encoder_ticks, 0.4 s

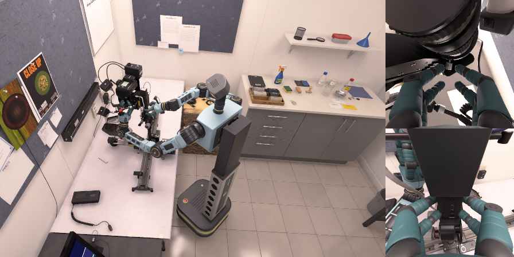R joints 89 -4 -86 93 -153 71 -14, 509 214 426, 78 45 -43, 50 -87 0, 33, tips 19 -24 129, 19 25 130, -19 25 130, -19 -24 130. L joints 35 20 4 58 -7 81 -50, 572 337 511, 16 -34 93, 43 87 24, 18, tips 18 17 131, 19 -17 131, -19 -17 131, -19 18 131. Torso joints 767. Base. Camera -536 975 1461, 46 -57 -68, -73 -68 8
3057,2005,1067,3108,310,2860,1887,33,19,-24,129,19,25,130,-19,25,130,-19,-24,130,2441,2277,2089,2706,1965,2970,1484,18,18,17,131,19,-17,131,-19,-17,131,-19,18,131,767,0,0,2048

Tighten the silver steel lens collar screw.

3055,2004,1065,3106,306,2855,1888,18,19,9,113,19,-26,93,-19,-25,93,-19,26,92,2364,2196,2124,2878,2020,2804,1475,18,18,17,131,19,-17,131,-19,-17,131,-19,18,131,767,0,0,2048
